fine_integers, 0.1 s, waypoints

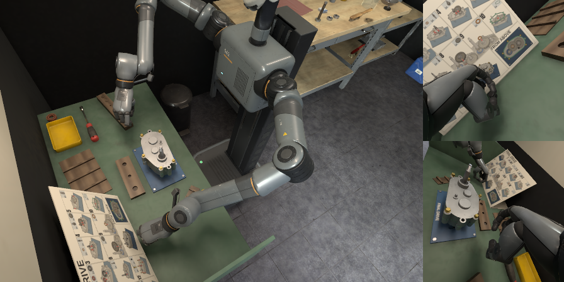R 556 -91 979, 0 0 -100, 65 76 0, 10, tips 18 28 108, 26 65 109, 6 44 75, -13 40 67. L 662 331 852, 6 -4 -100, -98 19 -7, 2, tips 17 -32 107, 25 -56 110, 6 -44 67, -13 -41 60. Base. Camera 689 599 1807, -37 -44 -82, -85 52 10
55593,-9142,97854,10835,29475,3,1002,1753,2771,10784,2556,6454,10882,560,4392,7460,-1309,4018,6712,66184,33128,85173,-19866,24004,-1072,180,1691,-3168,10739,2470,-5572,10962,560,-4424,6722,-1334,-4132,6012,0,0,0

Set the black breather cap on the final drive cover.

55609,-9069,97872,10811,29481,24,1088,1707,2742,10690,2566,6413,10911,560,4332,7393,-1304,4017,6736,65659,32276,87173,-19873,24014,-1047,0,1795,-3539,10623,2476,-5258,10788,560,-4423,6763,-1321,-4091,6017,-114,0,1
